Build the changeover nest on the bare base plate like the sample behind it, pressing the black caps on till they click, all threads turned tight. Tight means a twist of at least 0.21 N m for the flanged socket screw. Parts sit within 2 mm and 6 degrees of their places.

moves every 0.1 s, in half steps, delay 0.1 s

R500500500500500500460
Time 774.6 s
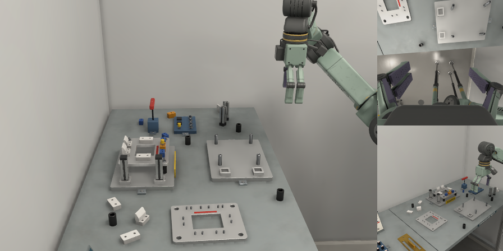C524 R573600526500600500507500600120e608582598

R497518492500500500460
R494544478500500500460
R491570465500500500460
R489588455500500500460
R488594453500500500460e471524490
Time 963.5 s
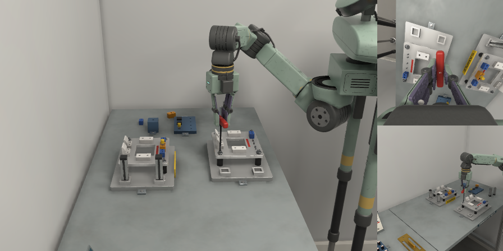C524 R528625543500600500404500472014e561584625

R500496500
R500490500500496500500
R500486500500484500500e492508497
R500490500500464500500e481520496
R498496500502434500500e471536498
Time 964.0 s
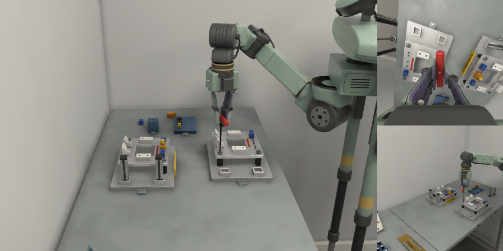C524 R528623543500600500408500461014e560586625

R498498500502408500500
R500500500500394500500
R500500500500390500500
R500500500500392500500e481524494
R500500498500394500500e500498500
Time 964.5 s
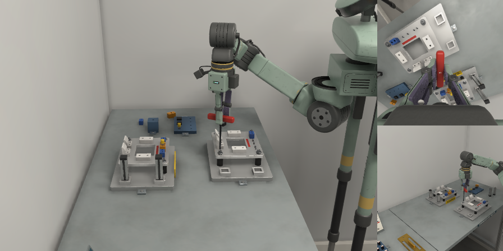C524 R528623543500600500473500404014e552597623

R500500500500394500500e502496500
R500500500500392500500e500502500
R500500500500392500500e502498502
R500500500500390500500e500498500
R500500500500390500500e498502500
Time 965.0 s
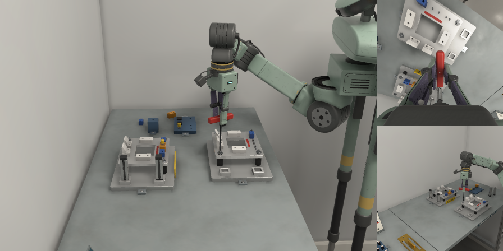C524 R528623543500600500564500423014e552596623

R500500500500392500500e498504500
R500500500500390500500e500500500
R502498500500392500500e502498500
R502500500500390500500e502496500
R500500500500390500500e502498500
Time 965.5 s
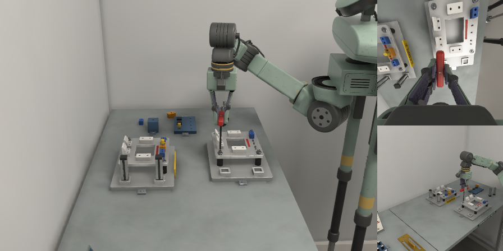C524 R528623543500600500600500508014e552596623

R500500500500390500500e500498500
R500500500500390500500e500500500
R500500500500392500500e496506499
R500500500500390500500e500502500
R500500500500390500500e504494501
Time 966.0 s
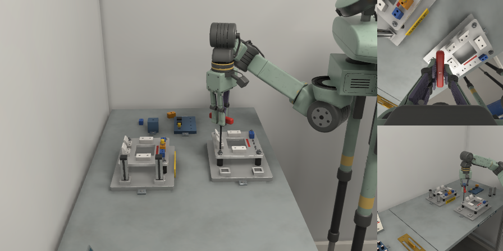C524 R528623543500600500551500586014e552597623

R500498500500388500500e500500500
R500500500500392500500e500500500
R500500500500392500500e502496502
R500500502500392500500e498502500
R500500502500394500500e494510499
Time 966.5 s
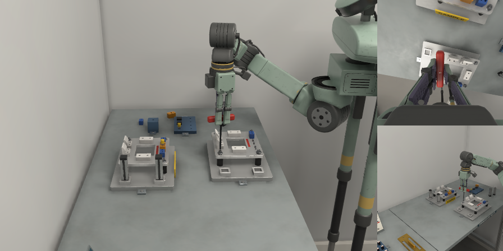C524 R528623543500600500457500590014e552596623

R500504500500418500500e500504500
R500504498500446502500
R500504500500472502500
R500502500
hold
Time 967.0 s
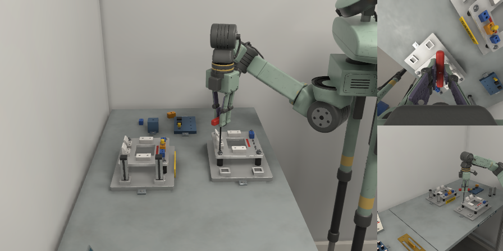C524 R528624543499600500423500563014e551598623

hold
hold
R500506500
R500512500500508500500
R500510500500546500500e515480508
R500504500500588500500e532454510
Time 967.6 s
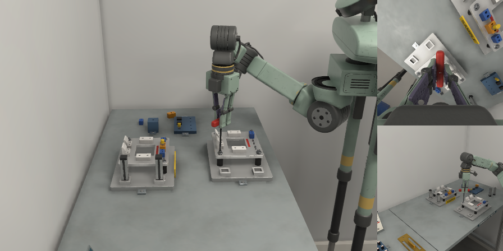C524 R528625543500600500431500572014e552597624

R500502500500612500500
R500502500500616500500e531458502
R500502500500618500500e516476500
R500502500500618500500e506492499
R500502500500616500500e498502498
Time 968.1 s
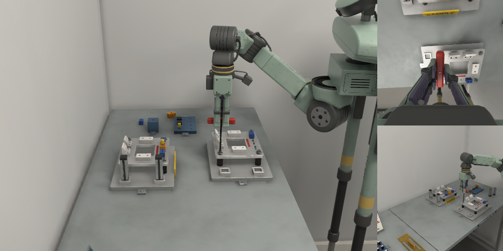C524 R528625543500600500526500597014e558588625

R500502500500616500500e496506499
R500502500500616500500e498502500
R500502500500616500500e500500500
R500502500500618500500e498504500
R498502500500618500500e496506501
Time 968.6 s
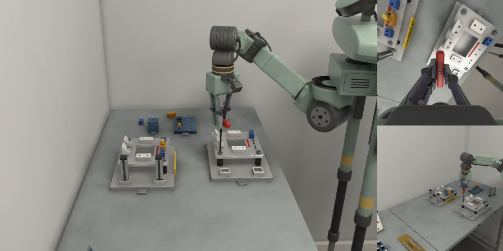C524 R528625543499600500596500527014e558589625

R498502500500618500500e498502500
R498502500500618500500e500500500
R500502500500620500500e498502500
R500502500500616500500e504496501
R500502500500616500500e506492501
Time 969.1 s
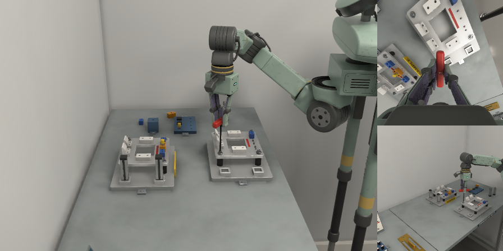C524 R528625543500600500572500431014e558588625

R500502500500618500500e502500502
R500502500500620500500e496504501
R500500500500618500500e498502500
R500500500500618500500e500500500
R500500500500618500500e498504500
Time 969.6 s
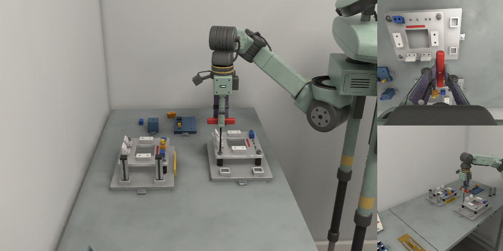C524 R528625543500600500478500402014e558588625

R500500500500620500500e498504500
R500500500500618500500e500500500
R500500500500618500500e502496502
R500500500500608500500e514480502
R500500500500570500500
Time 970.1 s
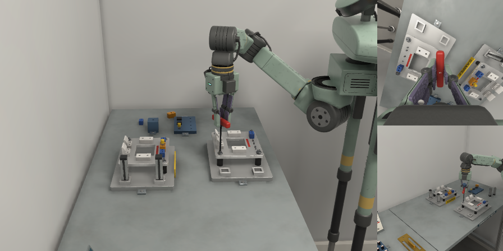C524 R528625543500600500405500469014e559587625

R500500500500528500500
hold
hold
R500494500
R500490500500498500500
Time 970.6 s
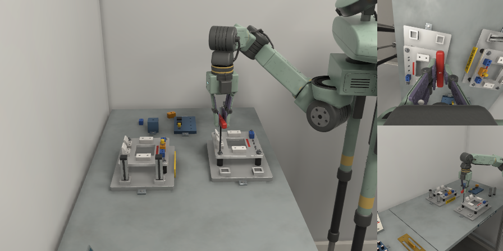C524 R528625543500600500402500481014e560585625

R500488500500484500500
R500492500500464500500
R500496500500434500500
R500498500500410500500e463550497
R500500500500394500500
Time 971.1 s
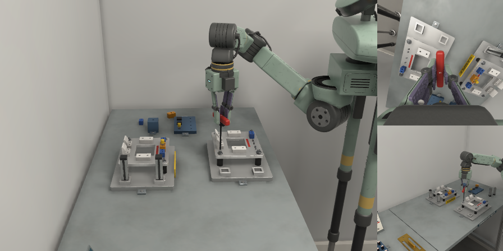C524 R528623543500600500418500442014e556591624

R500500500500392500500e473538494
R500500500502390502500e485520494
R500500500500392502500e496504497
R500500500500392500500e502496500
R500500500500392500500e500500500
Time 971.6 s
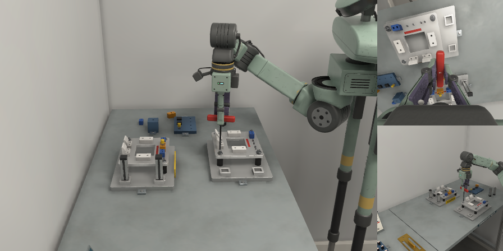C524 R528623543500600500501500400014e552596623

R500500500500392500500e500500500
R500500500500392500500e496506499
R500500500500392500500e498502498
R500500498500392500500e504494499
R500500500502392500500e502494498
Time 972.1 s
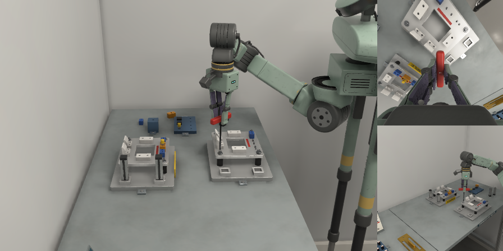C524 R528623543500600500583500444014e552596623

R500498500500392500500e500500500
R500500500500388500500e502496502
R500500500500390500500e500500500
R502500500500392500500e498504500
R500500500500392500500e498504500
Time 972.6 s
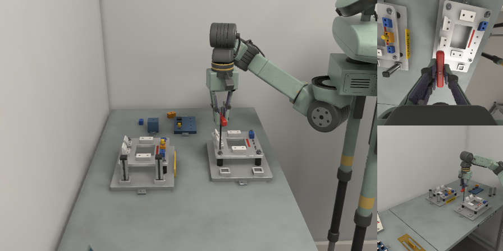C524 R528623543500600500594500535014e552596623

R500500500500390500500e500500500
R500500500500390500500e502498500
R500500500500392500500e502498500
R500498502500390500500e500498500
R500498502500392500500e500498500
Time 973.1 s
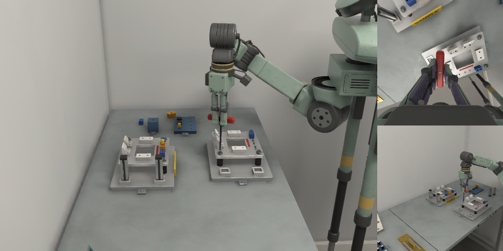C524 R528623543500600500524500597014e552596623

R500500500500390500500e502496500
R500502500500390500500e496506499
R500500500500396502500e500500500
R500504500500420502500e500502500
R500506500502444500500
